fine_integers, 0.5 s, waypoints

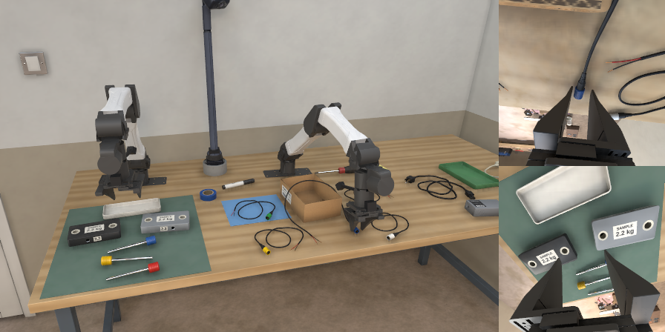R 398 -294 120, -3 2 -100, 3 100 2, 75. L 520 414 14, 19 2 -98, -5 100 1, 31. Camera 1495 -71 692, -90 13 -41, 15 99 0
39794,-29390,11976,-533,-31080,-311,7500,52047,41395,1404,-793,29455,198,3127

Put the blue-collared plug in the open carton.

39585,-29263,11605,-532,-31080,-311,7001,52047,41396,1404,-352,29471,233,439
